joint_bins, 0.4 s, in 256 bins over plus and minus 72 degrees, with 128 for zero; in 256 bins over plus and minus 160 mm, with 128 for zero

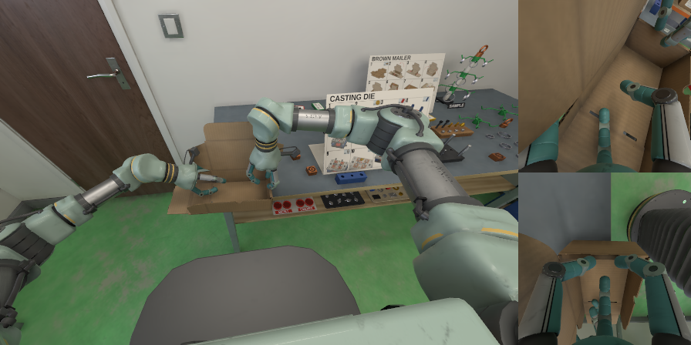R joints 86 25 -90 99 -129 108 72, 488 -86 85, 0 0 -100, -84 54 -1, 32, tips 0 -23 146, 21 13 146, -21 12 147. L joints 55 42 -67 93 -94 53 -102, 543 80 42, 19 -78 -59, -55 -59 60, 53, tips 0 34 147, 30 -18 147, -30 -18 147. Torso joints 329. Base. Head -8 48. Camera 96 -11 562, 66 -9 -74, -14 -99 0

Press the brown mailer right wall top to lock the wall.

133 128 129 129 131 132 127 58 128 128 128 128 127 129 128 128 128 129 129 128 130 127 128 130 144 128 128 128 128 128 128 128 129 128 128 128 128 128 128 128
